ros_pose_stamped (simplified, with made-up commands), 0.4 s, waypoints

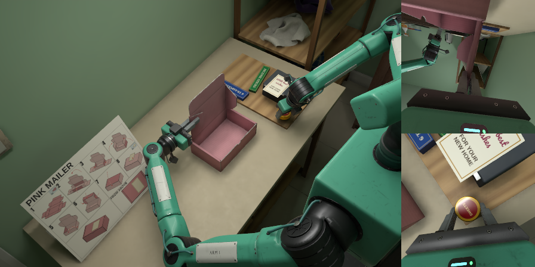R 505 -312 48, 30 -10 -95, -33 -94 0, 56. L 679 28 179, 2 -100 0, 100 2 0, 7. Base. Camera 11 596 1253, 45 -40 -80, -72 -69 -6
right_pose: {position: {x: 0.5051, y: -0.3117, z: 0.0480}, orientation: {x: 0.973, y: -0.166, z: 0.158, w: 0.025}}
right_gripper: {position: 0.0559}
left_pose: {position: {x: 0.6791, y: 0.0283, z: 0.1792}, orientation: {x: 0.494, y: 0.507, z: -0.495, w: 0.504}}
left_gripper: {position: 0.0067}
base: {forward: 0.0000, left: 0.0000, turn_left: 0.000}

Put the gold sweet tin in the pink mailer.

right_pose: {position: {x: 0.5133, y: -0.2822, z: 0.1309}, orientation: {x: 0.974, y: -0.164, z: 0.156, w: 0.004}}
right_gripper: {position: 0.0460}
left_pose: {position: {x: 0.6783, y: 0.0282, z: 0.1782}, orientation: {x: 0.494, y: 0.508, z: -0.494, w: 0.504}}
left_gripper: {position: 0.0003}
base: {forward: 0.0001, left: -0.0001, turn_left: 0.000}
